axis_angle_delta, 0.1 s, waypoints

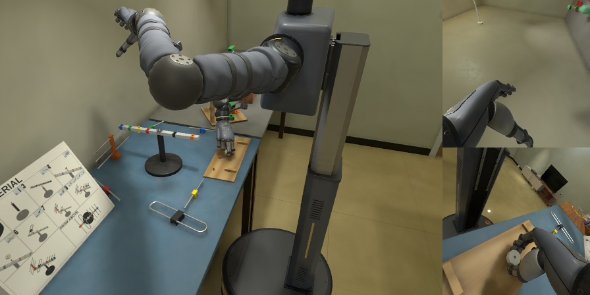R 284 -93 27, 0 -1 -100, -50 87 0, 25, tips 15 25 124, 24 65 125, 6 66 125, -10 40 63, -21 39 57. L 548 165 545, 79 -11 -61, -26 84 -48, 96, tips 15 12 123, 21 -106 124, 4 -106 125, -13 -107 122, -28 -104 102. Camera -51 993 792, 27 -79 -55, -95 -32 0

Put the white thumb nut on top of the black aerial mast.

right position: 0.4 0.2 2.3; gripper: 1.1; thumb: 0.1 1.5 -0.4; index: -0.1 -0.9 -0.2; middle: 0.0 -0.5 -0.2; ring: 0.0 0.0 -0.4; little: 0.1 0.0 -0.2
left position: 0.0 0.0 0.0; index: 0.0 0.0 0.0; middle: 0.0 0.0 0.0
